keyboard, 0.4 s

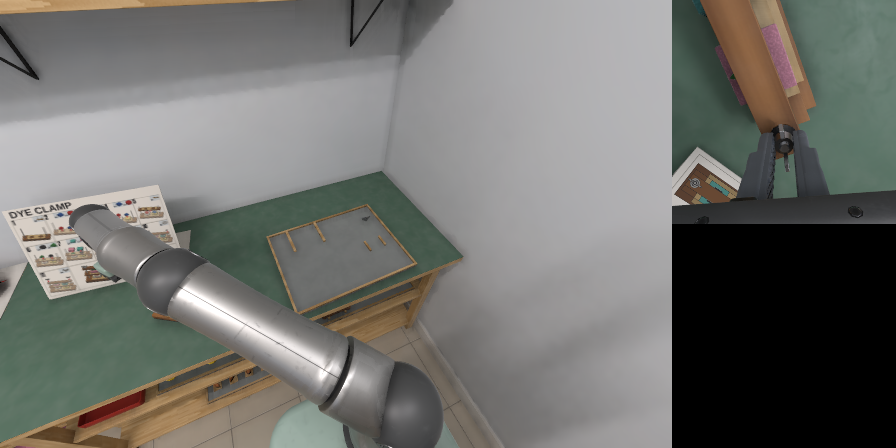R -537 634 401, 1 100 -4, -41 -4 -91, 14. Base. Camera 1550, 0 71 70, 100 0 0

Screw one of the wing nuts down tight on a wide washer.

> z33
